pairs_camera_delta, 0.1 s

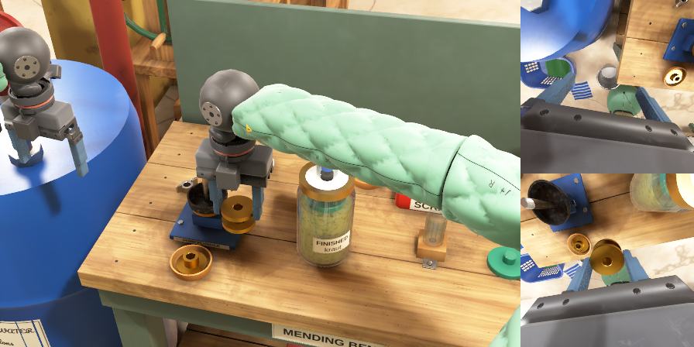R -37 56 1044, 3 77 64, 97 14 -21, 56. L -363 -21 1121, 3 77 64, 93 21 -30, 110. Camera 1687, -3 -77 -64

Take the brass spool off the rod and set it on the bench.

R: position x=+6 y=+42 z=+28 rotation rx=-0.2 ry=+0.0 rz=+0.0 grip=-10 | L: position x=+0 y=+0 z=+1 rotation rx=+0.0 ry=+0.0 rz=+0.1
